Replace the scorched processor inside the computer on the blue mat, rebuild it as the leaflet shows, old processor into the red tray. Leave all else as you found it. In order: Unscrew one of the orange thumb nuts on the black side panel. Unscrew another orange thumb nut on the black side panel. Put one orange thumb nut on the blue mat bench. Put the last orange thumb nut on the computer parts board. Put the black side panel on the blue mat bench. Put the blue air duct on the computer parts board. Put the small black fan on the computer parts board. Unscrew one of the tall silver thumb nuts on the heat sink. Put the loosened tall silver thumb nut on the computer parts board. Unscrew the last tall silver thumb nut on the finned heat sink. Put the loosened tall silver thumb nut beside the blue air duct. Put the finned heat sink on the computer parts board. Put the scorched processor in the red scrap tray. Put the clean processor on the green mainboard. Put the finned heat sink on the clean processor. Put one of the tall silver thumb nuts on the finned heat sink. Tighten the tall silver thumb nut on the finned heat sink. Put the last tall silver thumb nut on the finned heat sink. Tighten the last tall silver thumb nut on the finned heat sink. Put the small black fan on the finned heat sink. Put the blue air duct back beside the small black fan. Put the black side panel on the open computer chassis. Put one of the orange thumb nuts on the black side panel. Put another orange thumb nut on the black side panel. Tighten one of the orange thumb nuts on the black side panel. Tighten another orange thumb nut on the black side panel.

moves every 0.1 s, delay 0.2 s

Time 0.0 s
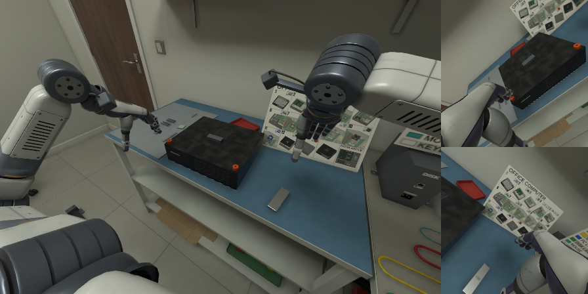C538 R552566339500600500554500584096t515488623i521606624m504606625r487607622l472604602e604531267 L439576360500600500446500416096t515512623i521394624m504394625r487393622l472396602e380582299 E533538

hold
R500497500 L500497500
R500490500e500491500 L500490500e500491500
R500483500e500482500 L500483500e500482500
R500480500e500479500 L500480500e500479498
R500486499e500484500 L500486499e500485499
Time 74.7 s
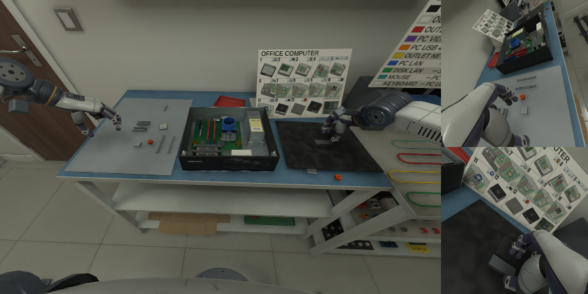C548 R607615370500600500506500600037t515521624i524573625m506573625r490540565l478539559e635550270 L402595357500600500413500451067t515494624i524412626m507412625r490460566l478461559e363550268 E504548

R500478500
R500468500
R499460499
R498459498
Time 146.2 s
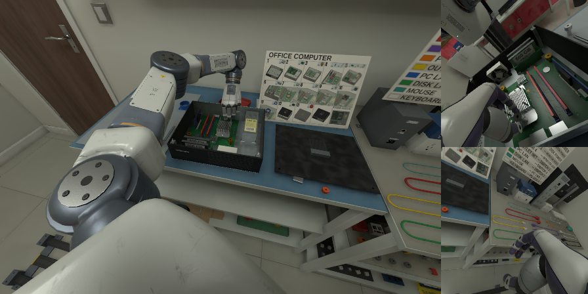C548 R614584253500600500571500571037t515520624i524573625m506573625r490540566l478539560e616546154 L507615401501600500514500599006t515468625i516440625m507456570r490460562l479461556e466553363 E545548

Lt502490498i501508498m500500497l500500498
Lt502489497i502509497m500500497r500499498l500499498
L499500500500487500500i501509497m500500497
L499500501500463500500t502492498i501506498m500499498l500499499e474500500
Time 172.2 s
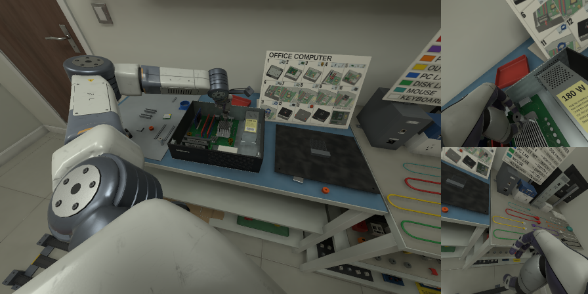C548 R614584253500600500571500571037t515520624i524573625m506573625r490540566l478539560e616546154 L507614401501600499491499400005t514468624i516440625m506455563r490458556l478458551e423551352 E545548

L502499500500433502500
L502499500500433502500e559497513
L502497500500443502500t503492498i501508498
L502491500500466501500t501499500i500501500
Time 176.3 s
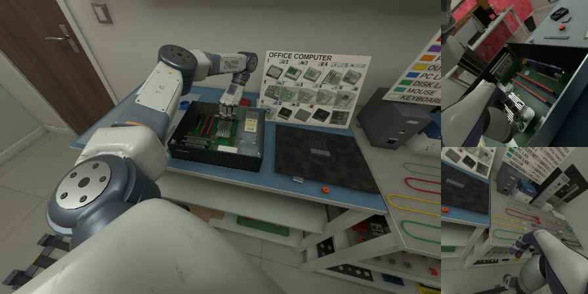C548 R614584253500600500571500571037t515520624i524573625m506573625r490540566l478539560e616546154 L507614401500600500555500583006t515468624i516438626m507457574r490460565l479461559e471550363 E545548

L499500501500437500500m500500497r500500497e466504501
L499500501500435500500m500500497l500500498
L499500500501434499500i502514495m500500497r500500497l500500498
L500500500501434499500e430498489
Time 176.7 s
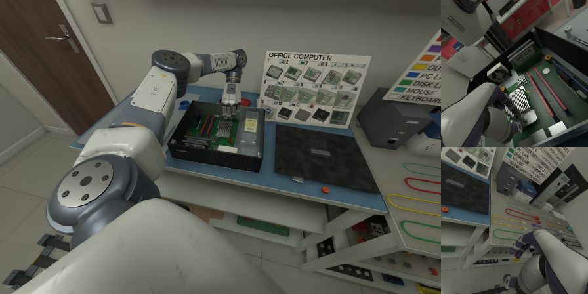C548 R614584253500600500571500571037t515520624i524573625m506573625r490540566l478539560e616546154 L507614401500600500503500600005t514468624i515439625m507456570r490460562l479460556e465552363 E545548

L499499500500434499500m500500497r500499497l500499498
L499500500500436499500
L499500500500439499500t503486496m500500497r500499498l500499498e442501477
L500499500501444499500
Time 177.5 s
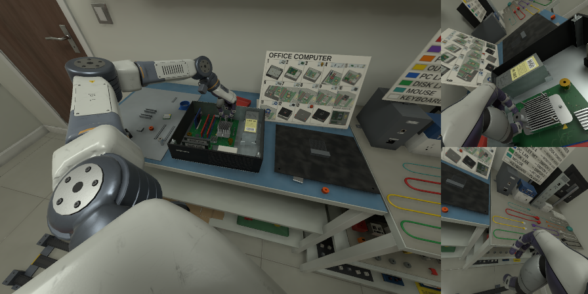C548 R614584253500600500571500571037t515520624i524573625m506573625r490540566l478539560e616546154 L507614401499600499400499495005t514468624i515440625m507456564r490459557l478459552e421552352 E545548

L500500499501461500500t504486496r500498499
L500500499501460500500
L501499499501459500500
L501500499500456501500
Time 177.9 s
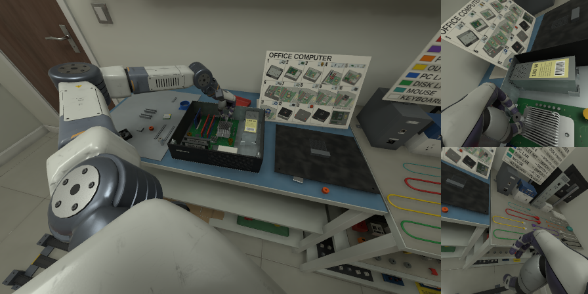C548 R614584253500600500571500571037t515520624i524573625m506573625r490540566l478539560e616546154 L507614401500600499418499443005t514468624i515439625m507455563r490458556l478458551e416553348 E545548

L501500499500453501500
L501500499500448501500
L501500500500442501500e544488522
L501500500500436502500
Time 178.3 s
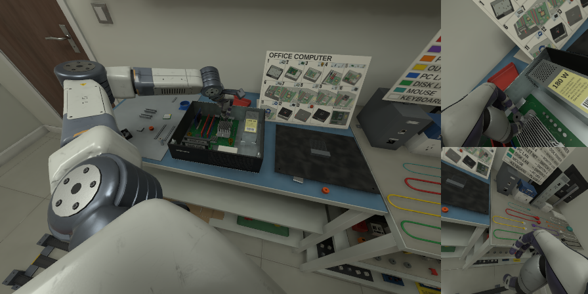C548 R614584253500600500571500571037t515520624i524573625m506573625r490540566l478539560e616546154 L507614401501600499464499407005t515468624i515439625m507455563r490457556l478458551e420552351 E545548

L501500500500434502500
L501500500500434502500e562494518
L500500499500433502500
L500500499499433502500e554500509
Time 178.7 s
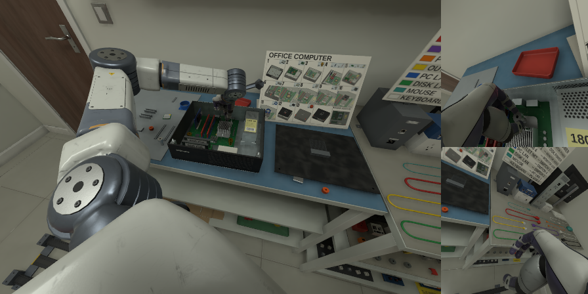C548 R614584253500600500571500571037t515520624i524573625m506573625r490540566l478539560e616546154 L507614401502600499544499410005t515468624i515440625m507455563r490457556l478458551e438549359 E545548

L500500499499434502500e550497505
L501499500499443501500e541494502
L501498500499466501500
L501497500
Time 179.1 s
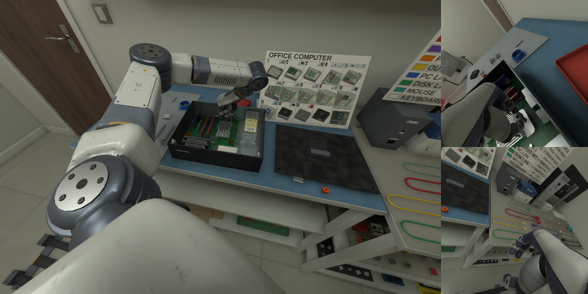C548 R614584253500600500571500571037t515520624i524573625m506573625r490540566l478539560e616546154 L507614401501600500598499479005t515468624i515440625m507455563r490457556l478458551e458548363 E545548

L500496499
L500495500e501493499
L500495500e502490499
L500495500e502491499
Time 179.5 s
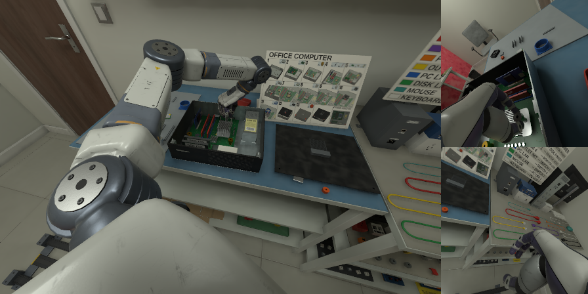C548 R614584253500600500571500571037t515520624i524573625m506573625r490540566l478539560e616546154 L507613401500600500600500509006t516468624i515440625m507455563r490457556l478458551e464547363 E545548

hold
L500499500
hold
hold
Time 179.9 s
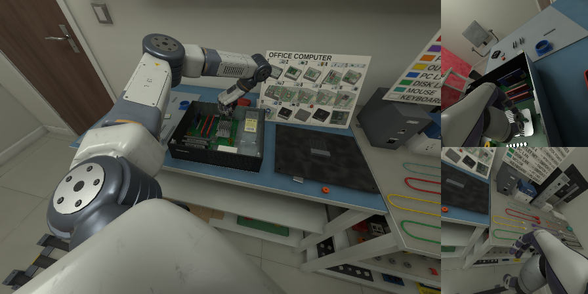C548 R614584253500600500571500571037t515520624i524573625m506573625r490540566l478539560e616546154 L507611401500600500600500509005t516468624i515440625m507455563r490457556l478458551e464544363 E545548

L500484500
L499468500
L497457503501504500500
L493460508500511500500e489479495
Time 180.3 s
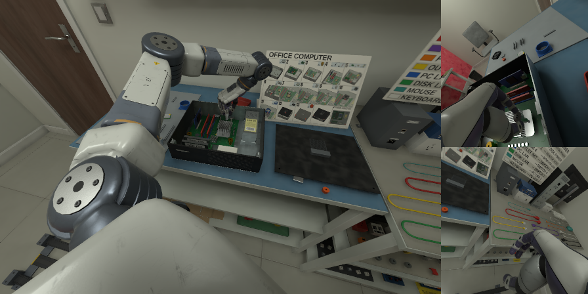C548 R614584253500600500571500571037t515520624i524573625m506573625r490540566l478539560e616546154 L507607401500600499600500508005t516468624i515440625m507455563r490457556l478458551e464543362 E545548

L484471519500527500500e478481495
L475483530500541500500e463487494
L468492536500550500500t501486495i502513496e450497493
L467497538501552500500e444504490
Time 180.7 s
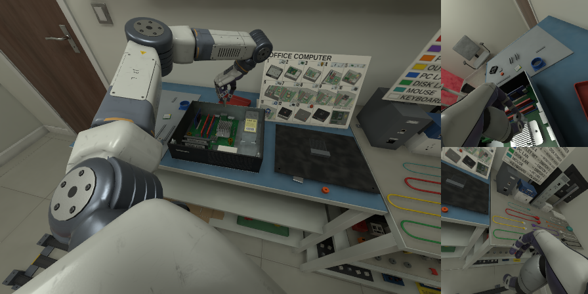C548 R614584253500600500571500571037t515520624i524573625m506573625r490540566l478539560e615546154 L503594406500600500599499485005t516468624i515440625m507455563r490457556l478458551e460536361 E545548

L468500537501553500500e441515488
L468501537501554500500e441525486
L468500538501554500500
L467501537501552500500
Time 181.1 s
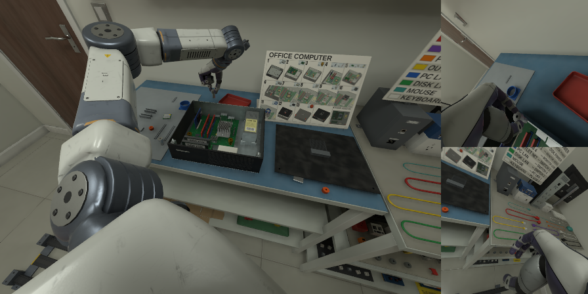C548 R614584253500600500571500571037t515520624i524573625m506573625r490540566l478539560e616546154 L491592420500600499565499424005t515467624i515439626m507455563r490457556l478458551e440537358 E545548

L469505535501549499500
L472511532501545499500
L479520526502535499500
L487530517502521499500
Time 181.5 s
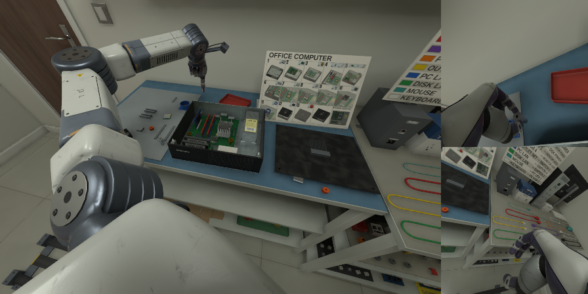C548 R614584253500600500571500571037t515520624i524573625m506573625r490540566l478539560e616546154 L478594434499600498502498400005t515467624i515439626m507455563r490457556l478458551e422546351 E545548

L494539508501510499500
L498543502
L499542500
L500539500
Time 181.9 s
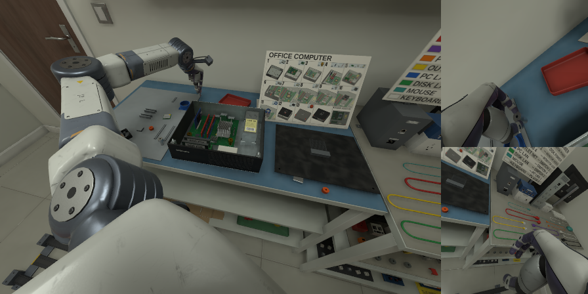C548 R614584253500600500571500571037t515520624i524573625m506573625r490540566l478539560e616546154 L473606440500600500475500403005t515467624i515439626m507455563r490457556l478458551e418551350 E545548

L500529500
L500516500
L500507500
L500504500
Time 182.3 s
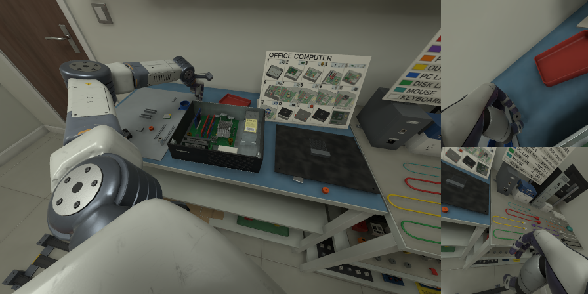C548 R614584253500600500571500571037t515520624i524573625m506573625r490540566l478539560e616546154 L473619440500600500475500403005t515467624i515439626m507455563r490457556l478458551e420553351 E545548

L500503500
L500502500
hold
hold
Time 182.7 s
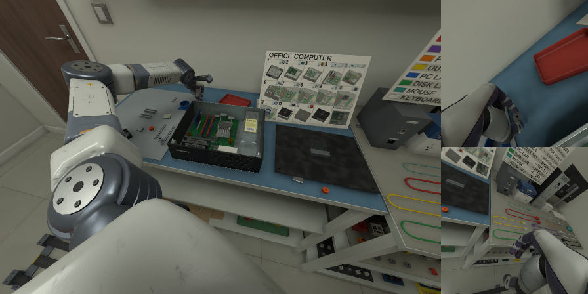C548 R614584253500600500571500571037t515520624i524573625m506573625r490540566l478539560e616546154 L473621440500600500475500403005t515467624i515439626m507455563r490457556l478458551e420553351 E545548

Lt501491497i501510497
Lt500498500i500502500
Lt500501500i500498500
Lt500503500i500496500
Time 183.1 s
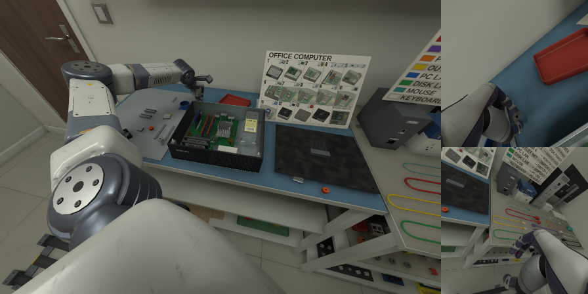C548 R614584253500600500571500571037t515520624i524573625m506573625r490540566l478539560e616546154 L473621440500600500475500403006t515467624i515439626m507455563r490457556l478458551e420553351 E545548

Lt500505500i500494500m500500501r500501501l500500501
Lt500507500i499494499m500501505r500502504l501502503
Lt500504500i499497499m500501504l501503504
Li500499500m499500506r500502506l500501503
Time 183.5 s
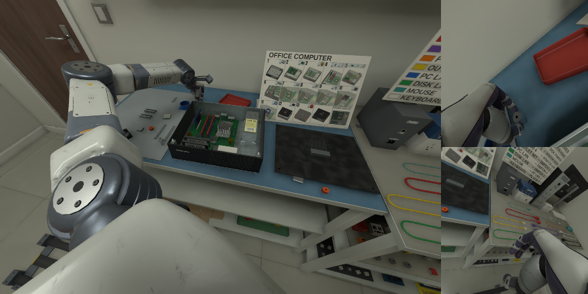C548 R614584253500600500571500571037t515520624i524573625m506573625r490540566l478539560e616546154 L473621440500600500475500403012t515471624i515434626m507455563r490457556l478458551e420553351 E545548

Lm499500503r500500504l500500502
Lr500500503l500500502
Li500501500m500500502r500500502
Lm500500502r500500502l500500502
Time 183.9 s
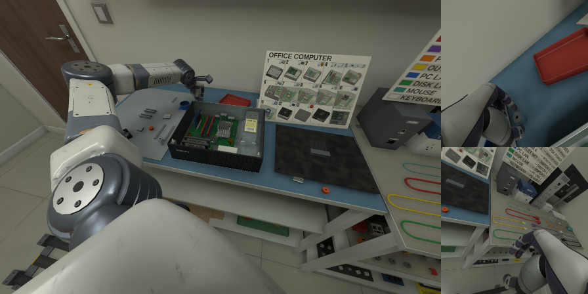C548 R614584253500600500571500571037t515520624i524573625m506573625r490540566l478539560e616546154 L473621440500600500475500403016t515474624i515431626m506456569r490459562l478460555e420553351 E545548

L500498500m500500502r500500502
L500491500m500500502r500500502l501500502
L500481500m500500502
L500468500m500500502r500501501
L500458500m500500502l500500501
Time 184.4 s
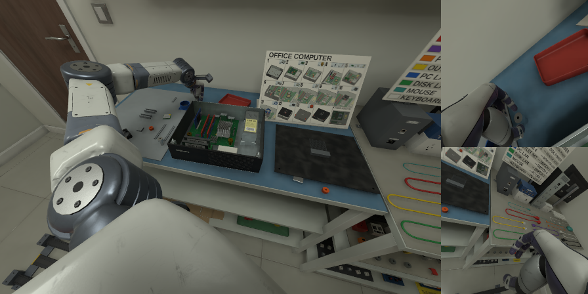C548 R614584253500600500571500571037t515520624i524573625m506573625r490540566l478539560e616546154 L473619440500600500475500403016t515474624i515431626m506457571r490459565l478460558e420553351 E545548

L500453500m500500502
L500457500
L500474500
L500491500
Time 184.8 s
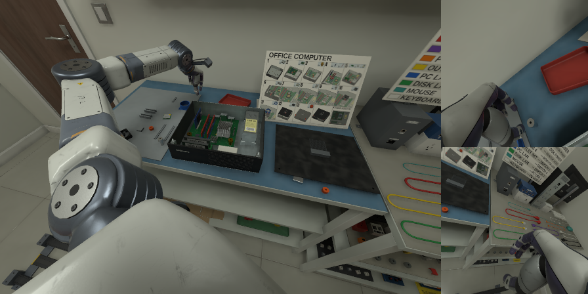C548 R614584253500600500571500571037t515520624i524573625m506573625r490540566l478539560e616546154 L473603440500600500475500403015t515474624i515431626m506457574r490460566l478460559e418552350 E545548

hold
hold
hold
Lt500502501i500498501m500500502
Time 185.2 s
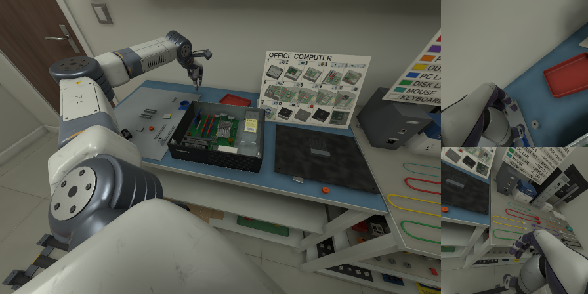C548 R614584253500600500571500571037t515520624i524573625m506573625r490540566l478539560e616546154 L473598440500600500475500403015t515474624i515431626m506457574r490460566l478460559e418551349 E545548

Lt500511502i501487502m499498515
Lt500525502i505474501m498480539
Lt500532499i505469498m498458547
Lt501527497i504477497m499447534
Li505487497m502455514
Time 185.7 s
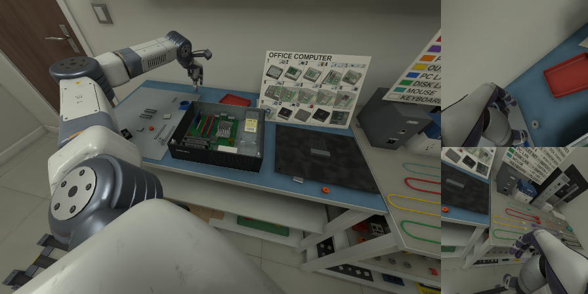C548 R614584253500600500571500571037t515520624i524573625m506573625r490540566l478539560e616546154 L473598440500600500475500403045t514491626i518413628m505450602r490460566l478460559e418551350 E545548

Lm502473502
hold
hold
hold
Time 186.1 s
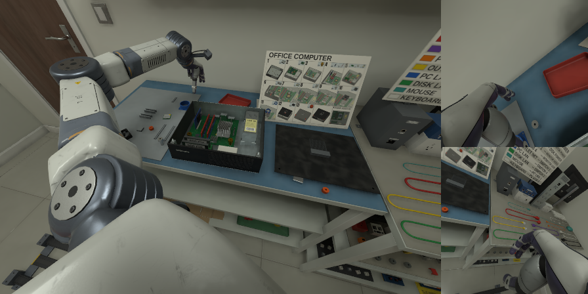C548 R614584253500600500571500571037t515520624i524573625m506573625r490540566l478539560e616546154 L473598440500600500475500403096t515511623i523396625m506396626r490460566l478460559e418551350 E545548

L513500480500518500500t500492501i500504500m500505499
L526499460500535500500t500484501i500511500m500512499
L533498447500545500500m500512500
L533497446500547500500t499494500m500512500
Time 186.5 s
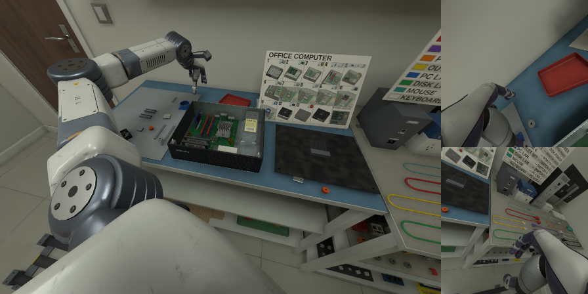C548 R614584253500600500571500571037t515520624i524573625m506573625r490540566l478539560e616546154 L476599436500600500462500408094t516508624i523400626m506397625r490460566l478460559e417551349 E545548

L534498446500548500500t499498500i500501499m500506500
L534499447499548499500t500497500m500501500
L534498447499547499500t500498500i500503500m500501500
Re499500500 L533499448499546499500e510493507
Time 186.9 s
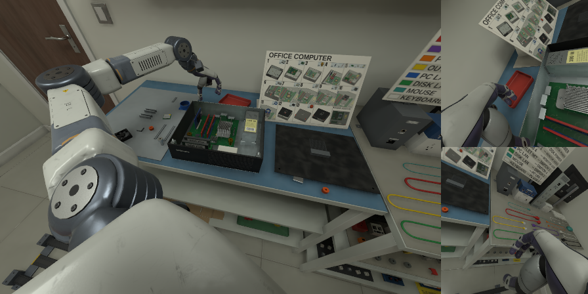C548 R614584253500600500571500571037t515520624i524573625m506573625r490540566l478539560e616546154 L489598415499600501415500448073t515497624i523408625m506410625r490460566l478460559e412554345 E545548

L530506452499542500500
L525514460499535500500
L516525474499523500500
L508529488499512499500
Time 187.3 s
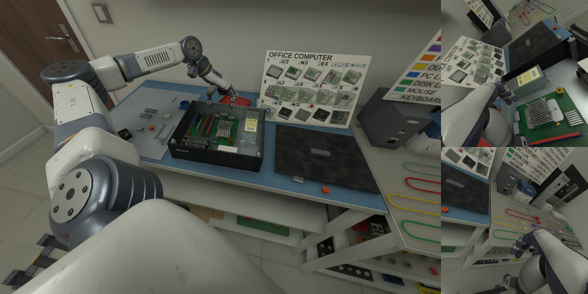C548 R614584253500600500571500571037t515520624i524573625m506573625r490540566l478539560e616546154 L502598396500600501400500504070t515495624i523410625m506410625r490460566l478460559e415552347 E545548

L502521497
L500509499
hold
hold
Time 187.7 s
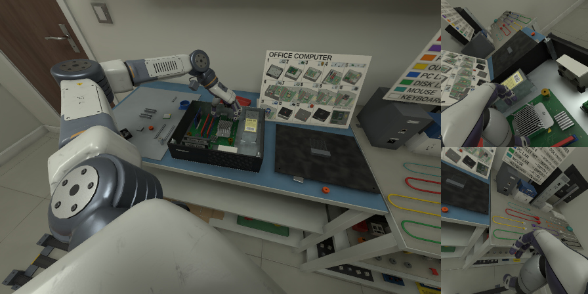C548 R614584253500600500571500571037t515520624i524573625m506573625r490540566l478539560e616546154 L505607391500600500402500520070t515495624i523411625m506410625r490460566l478460559e418552349 E545548

hold
L500511501
L501521501
L500527500
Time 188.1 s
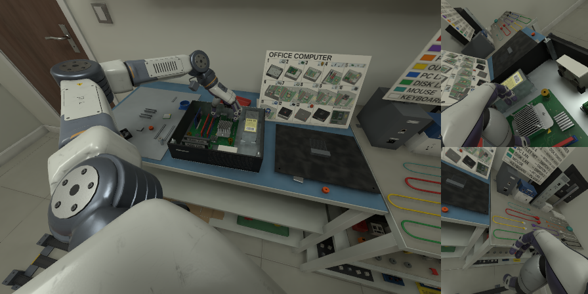C548 R614584253500600500571500571037t515520624i524573625m506573625r490540566l478539560e616546154 L505607391500600500402500519070t515495624i523411625m506410625r490460566l478460559e417552349 E545548

L500525500501501500500
L500518500
L500511500t500494500i500507500m500506500
Lt500488500i500513500m500512500
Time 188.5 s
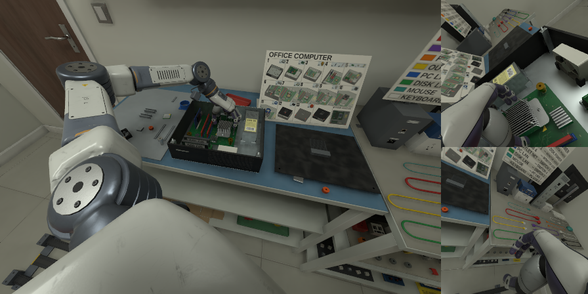C548 R614584253500600500571500571037t515520624i524573625m506573625r490540566l478539560e616546154 L505617391500600500402500520070t515495624i523411625m506410625r490460566l478460559e418553350 E545548

Lt500488500i500513500m500512500
Lt500489500i500512500m500512500
L500500500t500497500i500501500m501500500
Lt501490499i500503499m500502499r500499498l501500499
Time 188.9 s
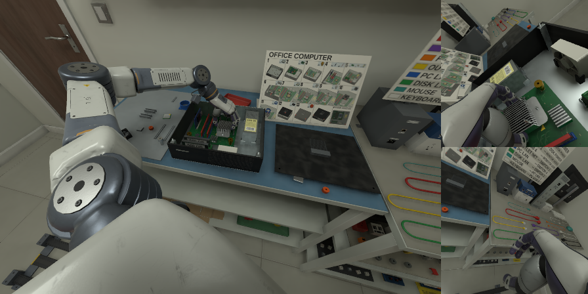C548 R614584253500600500571500571037t515520624i524573625m506573625r490540566l478539560e616546154 L505619391500600500402500520054t515489624i524420625m506419625r490460566l478460559e419554350 E545548

Lt501482498i499505499m500504498r500500497l501500497
Lt501481497i499508499m499507498
Lt501481497i499510499m500509498r500500497
Lr500500497l500500498
Lt501482498i499511499l500500498
